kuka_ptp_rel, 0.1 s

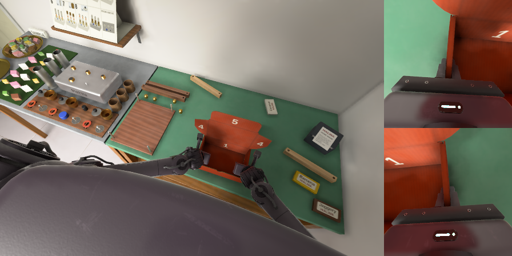R joints 6 24 -53 80 7 -46 50, 446 -116 22, 49 2 -87, 3 -100 0, 9. L joints 9 25 -60 80 11 -49 57, 440 109 24, 50 2 -87, 4 -100 0, 9. Torso joints 945. Base. Camera 109 25 841, 48 18 -86, 36 -93 0

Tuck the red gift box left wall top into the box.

R: GRIP(8.6)
L: GRIP(6.5)
